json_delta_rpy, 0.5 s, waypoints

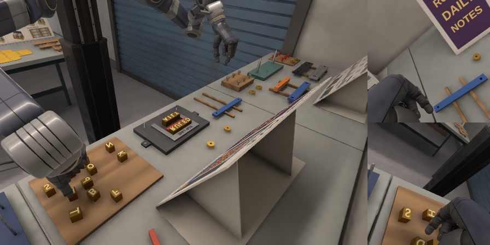R 451 -368 905, 0 0 -100, -94 33 0, 15, tips 15 26 124, 15 68 125, 6 44 74, -10 40 66, -22 39 59. L 414 281 1022, -3 1 -100, -100 2 3, 10, tips 15 -29 124, 15 -65 125, 6 -43 74, -10 -40 66, -21 -39 60. Base. Camera 826 -433 1305, -51 63 -59, 75 66 5

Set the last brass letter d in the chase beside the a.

{"right": {"position": {"x": 0.2, "y": -1.3, "z": -6.0}, "rotation": {"roll": -0.5, "pitch": 0.1, "yaw": 1.3}, "grip": 0.15, "thumb": {"thumb_x": -0.3, "thumb_y": 0.2, "thumb_z": 0.0}, "index": {"index_x": -0.2, "index_y": -0.3, "index_z": 0.0}, "middle": {"middle_x": 0.0, "middle_y": -0.1, "middle_z": 0.0}, "ring": {"ring_x": 0.0, "ring_y": 0.0, "ring_z": -0.6}, "little": {"little_x": 0.3, "little_y": -0.2, "little_z": 0.0}}, "left": {"position": {"x": 0.1, "y": 0.0, "z": 0.5}, "thumb": {"thumb_x": -0.1, "thumb_y": 0.9, "thumb_z": 0.2}, "index": {"index_x": -0.3, "index_y": 0.2, "index_z": 0.0}, "middle": {"middle_x": -0.1, "middle_y": 0.0, "middle_z": 0.2}, "ring": {"ring_x": 0.0, "ring_y": -0.1, "ring_z": -0.7}, "little": {"little_x": 0.3, "little_y": 0.1, "little_z": 0.0}}, "base": {"forward": 0.1, "left": 0.0, "turn_left": 0.0}}
